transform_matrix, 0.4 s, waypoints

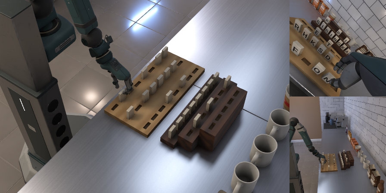R 46 -399 948, -5 0 -100, -1 -100 0, 26, tips 15 26 125, 24 67 125, 7 67 125. Base. Camera -718 -1090 2099, 52 39 -76, 58 -81 -2
matrix: 0.999 -0.005 -0.046 0.046 -0.005 -1.000 -0.002 -0.399 -0.046 0.002 -0.999 0.948; gripper: 0.026; thumb: 0.015 0.026 0.125; index: 0.024 0.067 0.125; middle: 0.007 0.067 0.125
base: 0.000 0.000 0.000

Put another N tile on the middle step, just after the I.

matrix: 0.999 -0.003 -0.043 0.046 -0.003 -1.000 -0.001 -0.400 -0.043 0.001 -0.999 0.924; gripper: 0.007; thumb: 0.015 0.037 0.125; index: 0.024 0.058 0.125; middle: 0.007 0.058 0.125
